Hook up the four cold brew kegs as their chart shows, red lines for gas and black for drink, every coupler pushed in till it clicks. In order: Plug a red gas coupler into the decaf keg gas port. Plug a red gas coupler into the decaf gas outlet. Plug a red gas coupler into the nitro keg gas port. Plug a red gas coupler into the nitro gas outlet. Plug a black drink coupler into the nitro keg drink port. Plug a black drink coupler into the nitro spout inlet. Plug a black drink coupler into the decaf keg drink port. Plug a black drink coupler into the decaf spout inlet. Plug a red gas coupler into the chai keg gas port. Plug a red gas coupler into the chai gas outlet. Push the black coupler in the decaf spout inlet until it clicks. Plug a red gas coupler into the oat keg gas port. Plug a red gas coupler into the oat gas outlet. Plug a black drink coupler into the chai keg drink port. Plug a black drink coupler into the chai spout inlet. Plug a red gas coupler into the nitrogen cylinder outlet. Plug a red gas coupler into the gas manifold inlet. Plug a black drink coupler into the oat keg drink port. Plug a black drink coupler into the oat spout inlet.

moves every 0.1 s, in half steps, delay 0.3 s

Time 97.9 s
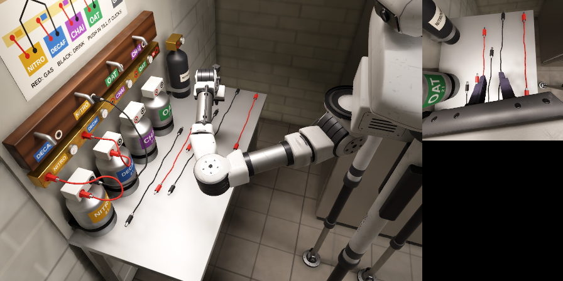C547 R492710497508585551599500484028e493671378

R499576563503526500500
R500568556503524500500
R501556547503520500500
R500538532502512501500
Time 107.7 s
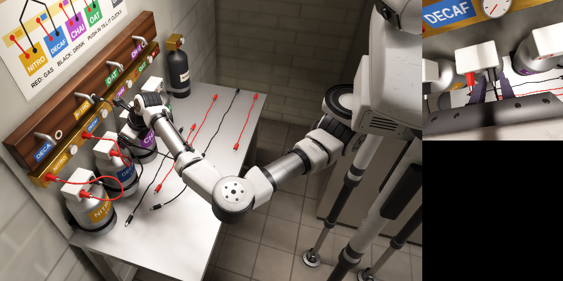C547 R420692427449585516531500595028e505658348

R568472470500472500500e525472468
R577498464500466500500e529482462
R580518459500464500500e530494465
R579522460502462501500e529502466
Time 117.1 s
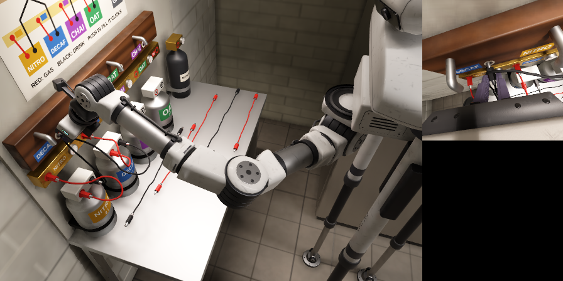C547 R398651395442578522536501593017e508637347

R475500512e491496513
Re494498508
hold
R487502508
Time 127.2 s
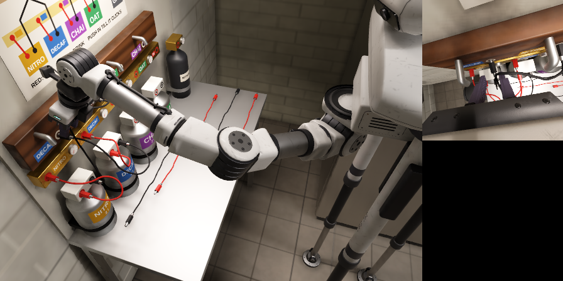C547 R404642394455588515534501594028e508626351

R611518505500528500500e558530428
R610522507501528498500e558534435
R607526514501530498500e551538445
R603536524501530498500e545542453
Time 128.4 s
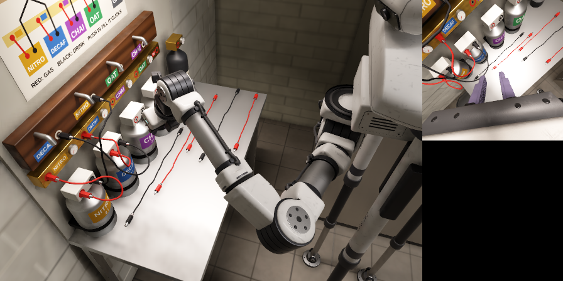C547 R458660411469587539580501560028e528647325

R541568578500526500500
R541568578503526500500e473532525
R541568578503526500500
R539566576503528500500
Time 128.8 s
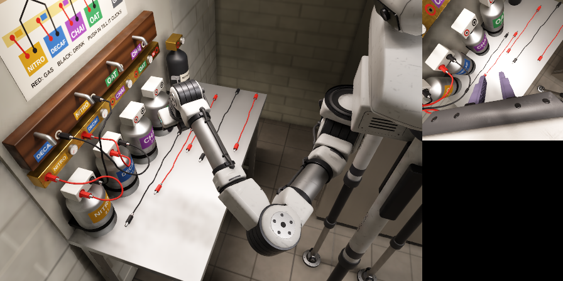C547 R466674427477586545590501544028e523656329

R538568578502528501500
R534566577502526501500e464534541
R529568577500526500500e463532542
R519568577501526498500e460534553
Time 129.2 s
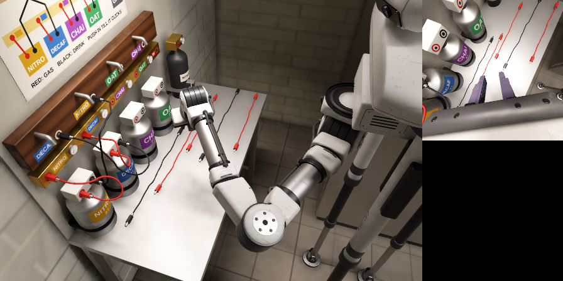C547 R474687442486585550596500527028e517664335

R505568577503526500500e462536557
R494568574502526501500
R487568571502526501500
R479566571500524500500
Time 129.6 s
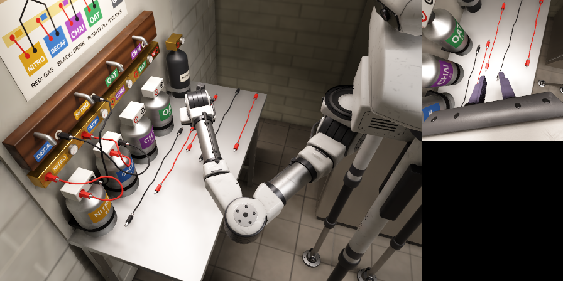C547 R479701458495585552600500509028e509670345

R475566570501524498500
R473564569502524501500
R473566569502524501500e475526573
R473566569502522501500e476522579
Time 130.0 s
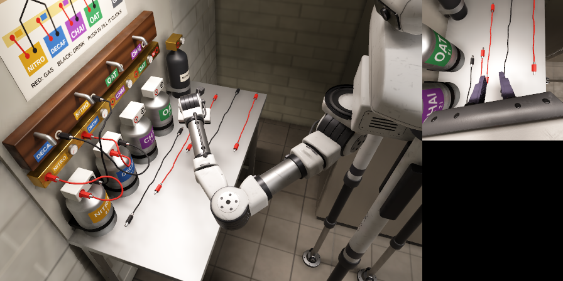C547 R476715473505585553600500491028e502677359

R475558563500520500500
R479548551502518501500
R486532534502512501500
R491516516
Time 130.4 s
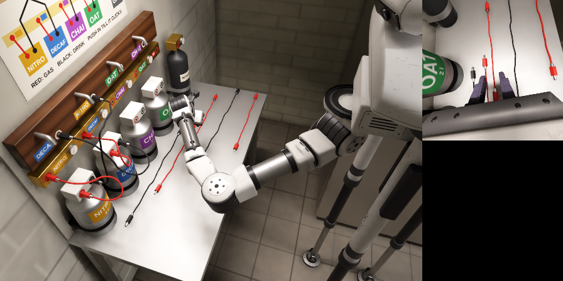C547 R471728487514584552597500475028e497682375

hold
hold
hold
hold
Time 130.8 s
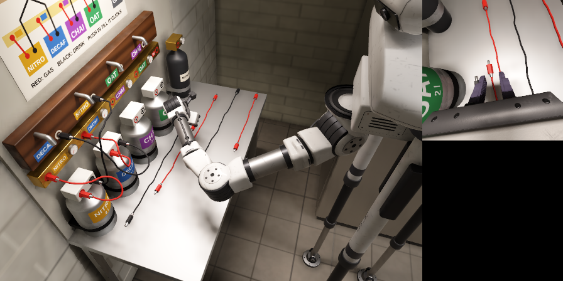C547 R468734492517584552595500468028e497684381

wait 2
R500518510
R499538519
R500554527
R499552526e502518528
R503544524500500500500e502512526
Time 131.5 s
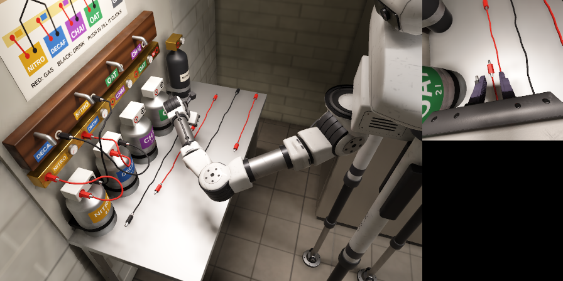C547 R468736494517584552595501468028e497686383

R505532518
R505518511
hold
hold
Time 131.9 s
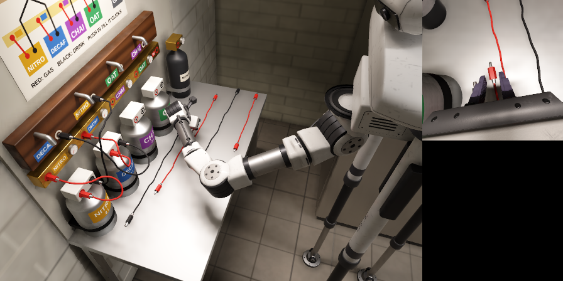C547 R468745498517584552595500468028e497689388

R500500500500500500472
hold
hold
hold
hold
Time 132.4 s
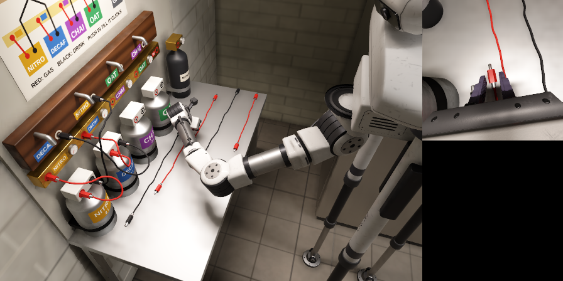C547 R469747499517584552595500468028e497690388

hold
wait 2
R500472503500494500500
R502444504500486500500
R497422493500476500500e491466471
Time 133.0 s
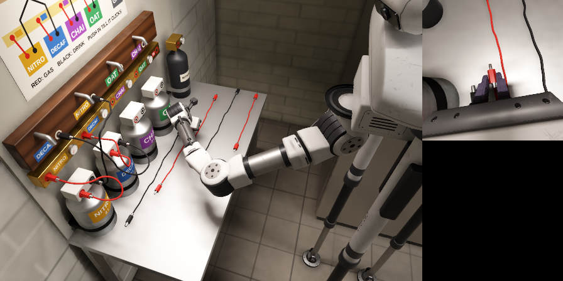C547 R469747499517584552595500468017e497690388

R494420481500468500500e494462457
R488426465500462500500e498462444
R487436456501460498500e504468439
R484442450501460498500e507472441
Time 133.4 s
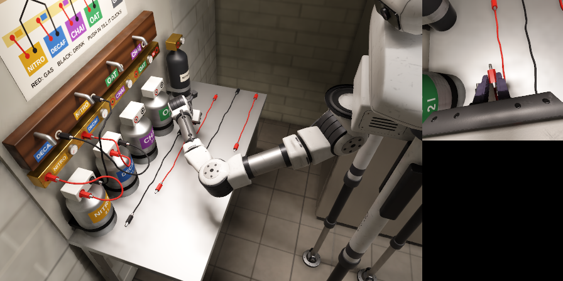C547 R468734498509584553598500482017e496684383

R484442450500460500500e508470447
R484442450500460500500e509468450
R483442451500460500500
R483442451500460500500
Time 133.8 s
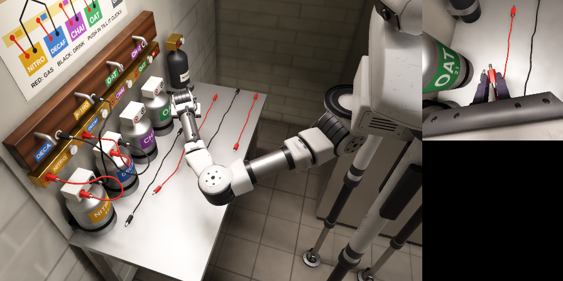C547 R465721489494584554599500510017e497678371

R486442451500458500500
R484444450500458500500
R481446450500460500500e507466473
R476450451500460500500e507466473
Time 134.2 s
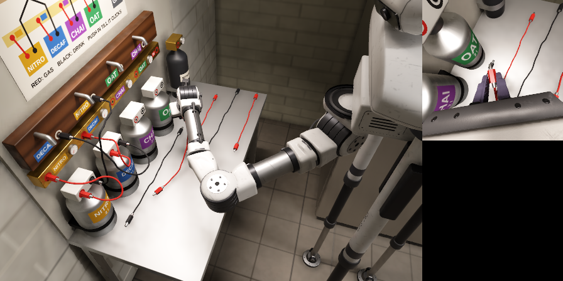C547 R462710479479584550593500538017e499672363

R472454453500458500500e505468479
R467462453500458500500e504472483
R462466454500460500500
R455474453500460500500
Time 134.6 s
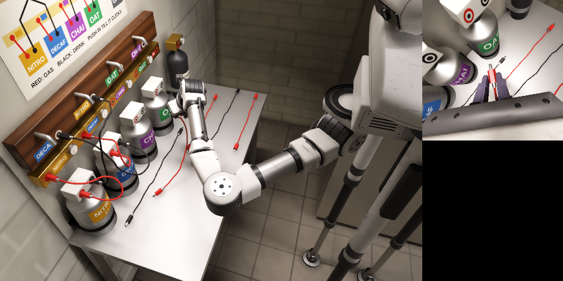C547 R458700469466584542578500563017e500666358

R447480453500458500500
R442486454500458500500
R440490457500460500500e495482507
R443494462500464500500
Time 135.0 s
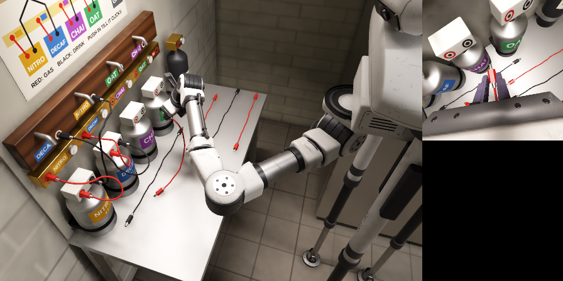C547 R449694459455584531557500582017e500662356

R454494468499470502500
R472496480499482502500
hold
hold
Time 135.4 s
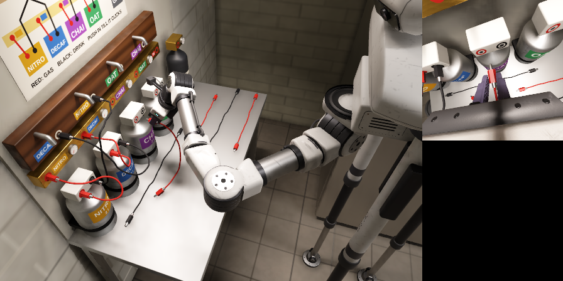C547 R438692452449584519535500594017e500659358

hold
hold
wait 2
R490502508500498497500
R481504513498498496500
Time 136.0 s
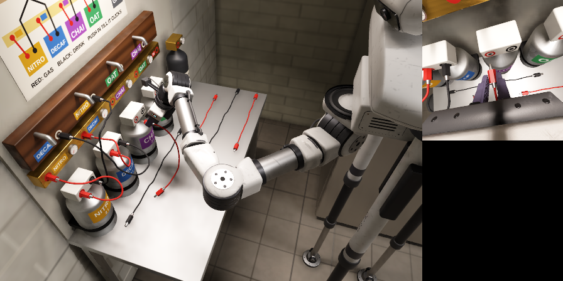C547 R437692451448584517532501595017e499659358

R477504515
R481502509
R488500504
hold
hold
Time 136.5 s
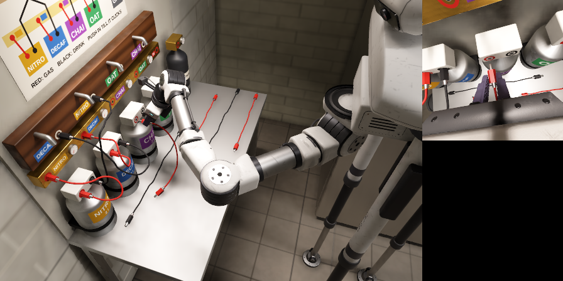C547 R433693453450585516532501595017e497658362

hold
R496500502
R489500505
R483500507
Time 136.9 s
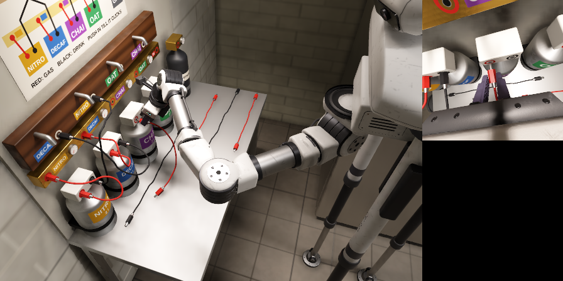C547 R432693453450585516531501595017e497659363

R480500508e493494517
R478500507e494492513
R478500507
R481500506
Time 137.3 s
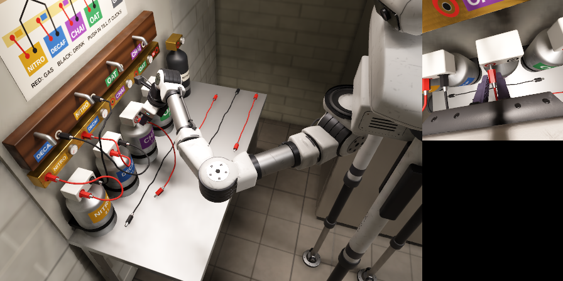C547 R430693454450585516531501595017e496658365

R481500506
hold
hold
R496500502
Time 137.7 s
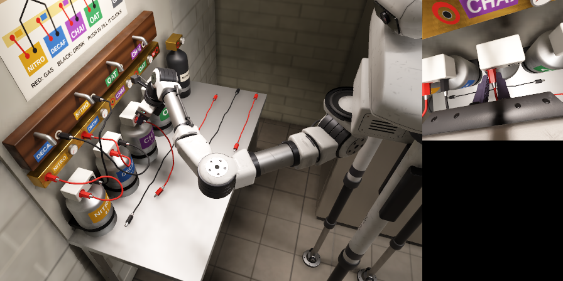C547 R428693455451586515531501595017e496657366

R504500498
R506500499
R506500499
hold
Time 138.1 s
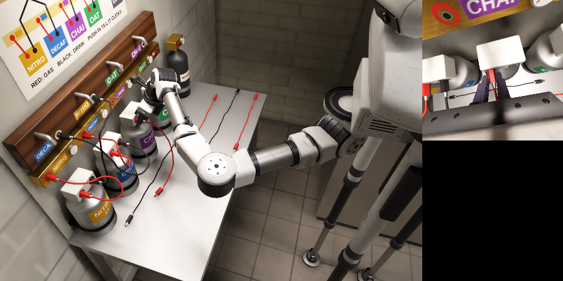C547 R428693455450585516531501595017e496658365

hold
R506500499500500497511
hold
hold
hold
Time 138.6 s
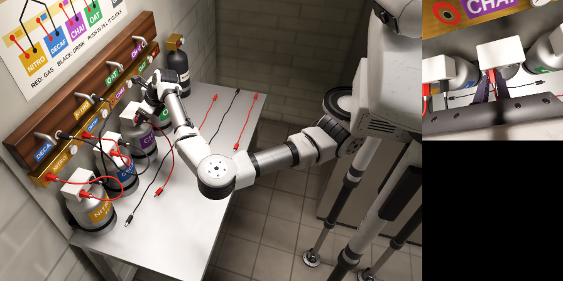C547 R428693455449585516531501595017e496658365

hold
hold
R507488497500496500500
R520468492500494500500
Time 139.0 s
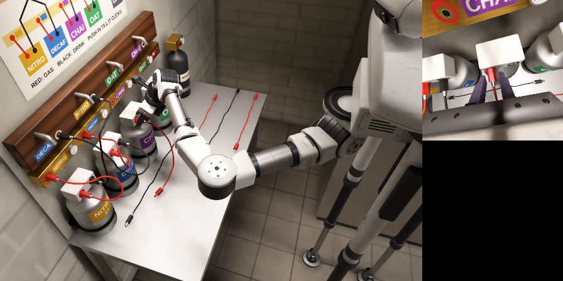C547 R429693455450585516531501595028e496658365

R539452486500488500500
R557450479500482497500e508470481
R574464471501476496500e511474478
R586490465500472493500e514486470
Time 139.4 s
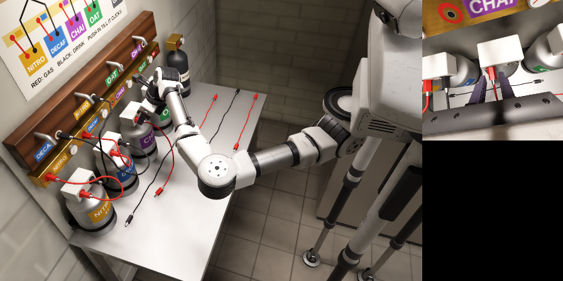C547 R431689454450585515529501596028e497656364

R592512460500468493500e515498469
R593520458502464494500e514500473
R585530455502462494500e513510475
R569536454502462494500e514490476
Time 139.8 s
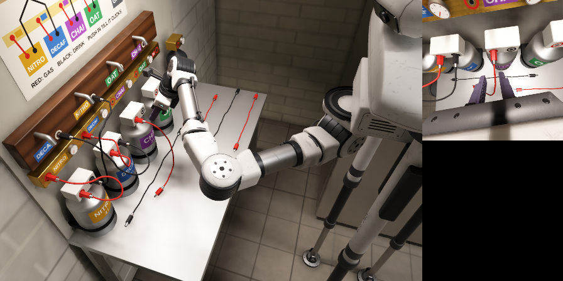C547 R446684448450587506512500599028e499652359

R543552452501462491500e513490478
R518564454503462492500e512502479
R492574455503462492500
R473576459503466495500
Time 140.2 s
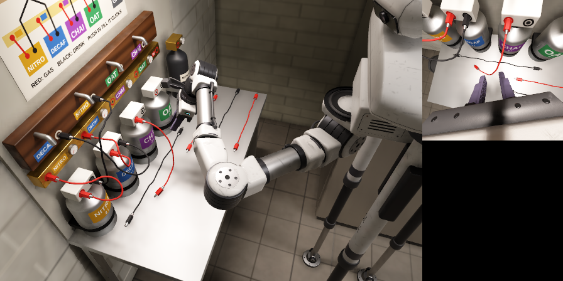C547 R462690439453588495487499599028e502651353

R462576461503468495500
R456576462503470495500e505536493
R455576463503470495500
R455574463502470497500
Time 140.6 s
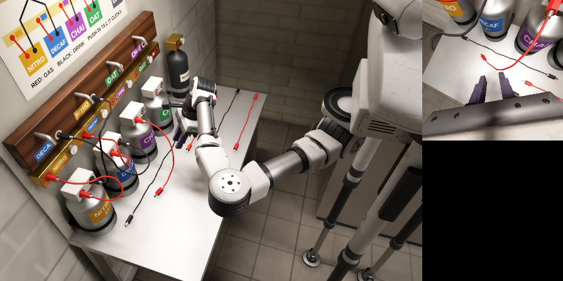C547 R460704430459590486463498593028e503659351

R460570467504472498500
R466558471504478498500
R478538482503486500500
R490516493500494500500
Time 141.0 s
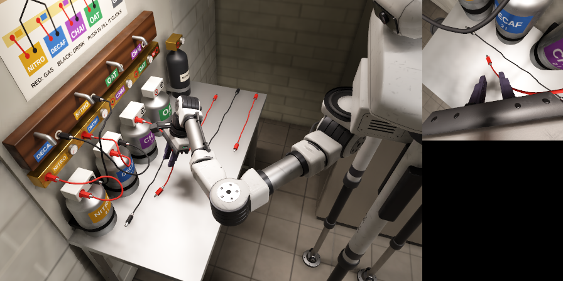C547 R451719423466592480444498583028e504666351

R498502499
R500498500500500500500
hold
hold
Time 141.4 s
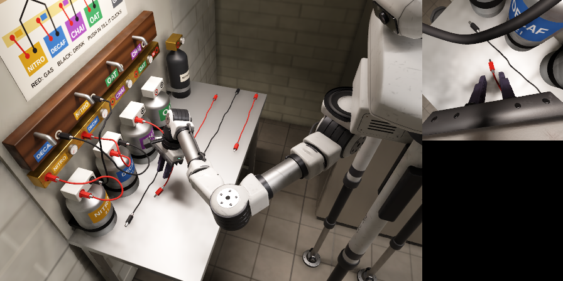C547 R447726420469592478437497577028e504670351

R500500500
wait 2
R496520495501498496500e503500500
R490540490503494492500
R486558485505492489500
R486566485506492487500
R487560484505494489500
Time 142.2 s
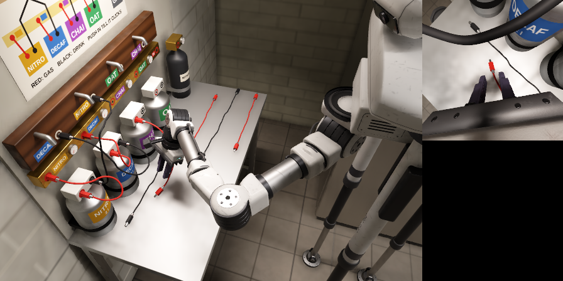C547 R447728419471593478436498577028e505670352

R488550486e504522505
R490540490501498498500e502514504
R492530494e500508503
R497518498
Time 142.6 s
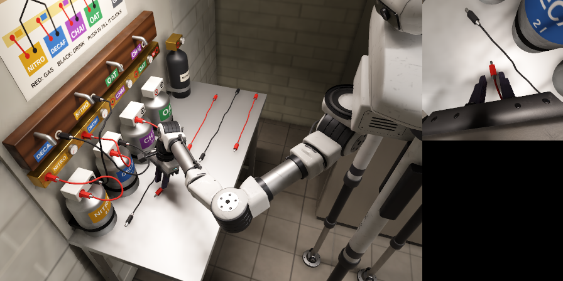C547 R444740416479596481432500573028e506677352

hold
hold
R500500500500500500472
hold
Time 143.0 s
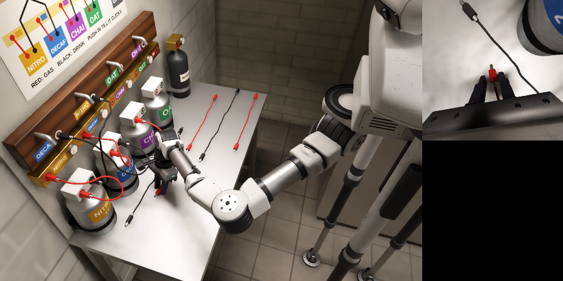C547 R442745415479596481432500573028e506678353

hold
hold
hold
hold
hold
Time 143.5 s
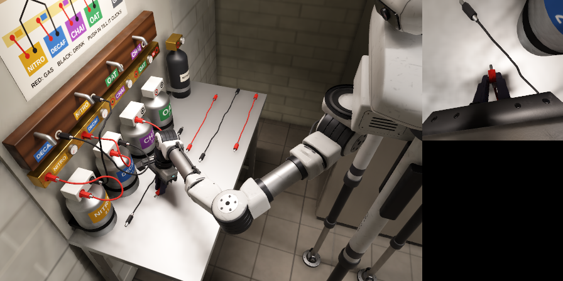C547 R442745415479596481432500573015e506678353

hold
R502476501500504500500
R505450503499508502500
R509426509495512504500
R512416511494518505500e494452491
R515410518493524507500e494446491
R517406522494530508500e498442486
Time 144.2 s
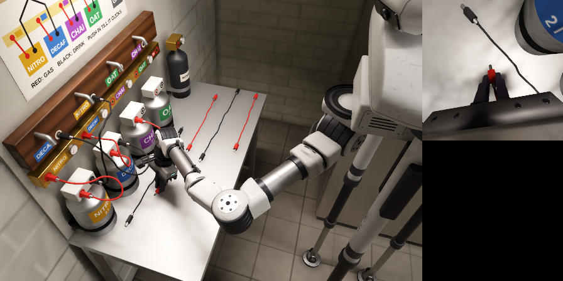C547 R443739415478596481434500575015e506675352

R519406525493532510500e499444487
R514404525495532511500e501444488
R509404529495534511500
R503406534495534511500
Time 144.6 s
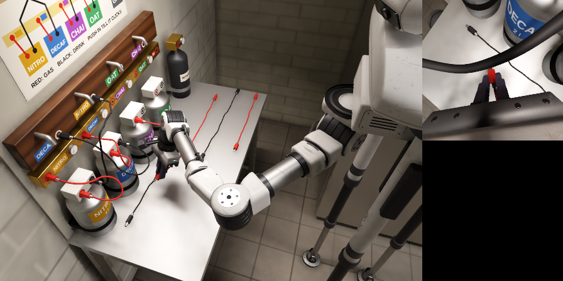C547 R446721419469593482449500586015e505663349

R494406540495534511500
R486410544496534512500e494450513
R478414545498534513500e495452511
R472418546498534513500e493456517
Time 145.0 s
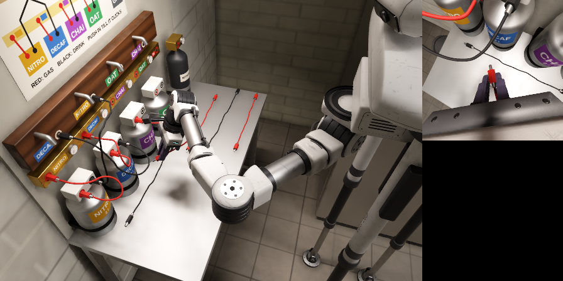C547 R448702425458590487470500595015e504654349

R465422549498534513500
R461428548500534514500
R452436547502534514500
R443448543501532513500
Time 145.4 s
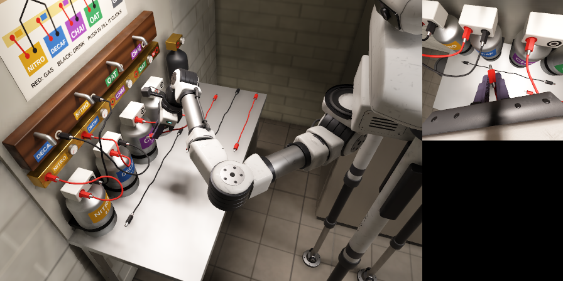C547 R443685434449586496493501600015e503645353

R435464540502530511500e490498518
R432478538502528511500e490502518
R439488528503524510500e490506518
R451494521501520508500
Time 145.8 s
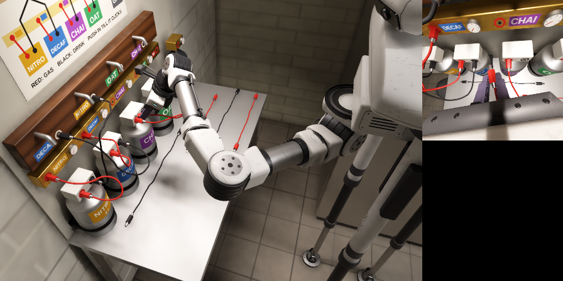C547 R433673443442581509516501599015e501643357

R470498511
hold
R499500502502500501500
hold
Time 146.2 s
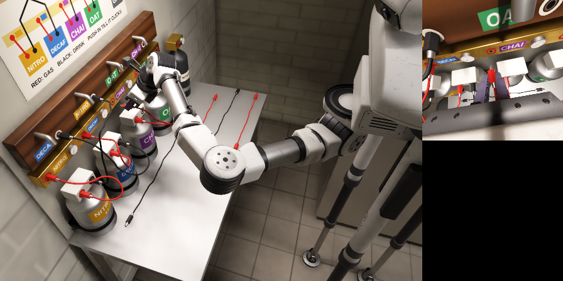C547 R422670449439577520532501595015e499644360

R500500500
hold
hold
hold
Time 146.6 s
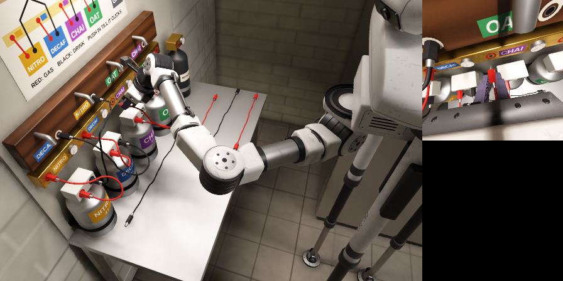C547 R421670449439576520532500595015e499645360

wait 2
R491500509500502503500
R484500516500504503500
R481500516500504503500
R481500509
R488500504
hold
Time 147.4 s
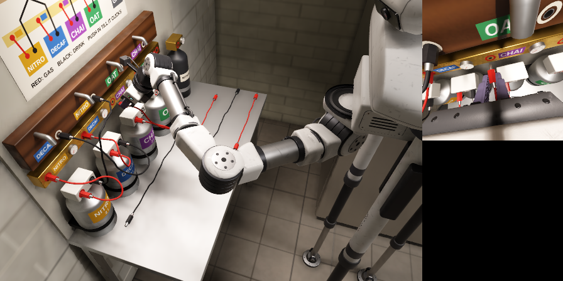C547 R419670451438576522534500594015e498645362

hold
hold
R499500502
R498500503
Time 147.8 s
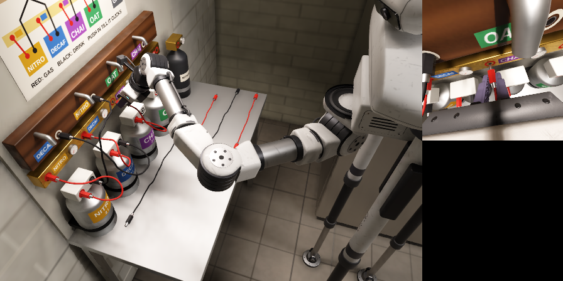C547 R417670452438575522534500594015e498646363

R494500505
R489500505
R484500506
R481500506
R479500509502500501500
